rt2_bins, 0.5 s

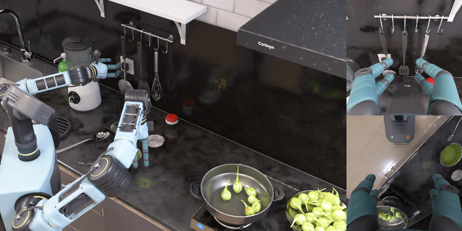R 407 62 334, 0 0 -100, 0 100 0, 112, tips 19 -66 131, 19 66 131, -19 66 131, -19 -66 131. L 350 624 358, 68 69 -26, 72 -70 1, 45, tips 19 31 131, 19 -31 132, -19 -31 131, -19 31 131. Camera 324 -1114 1372, 14 79 -60, 99 -16 1

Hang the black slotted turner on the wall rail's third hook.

1 128 128 128 128 128 128 0 128 128 128 128 128 128 128 128 128 128 128 128 128 128 128 128 128 128 151 128 128 128 128 128 128 128 128 128 128 128 128
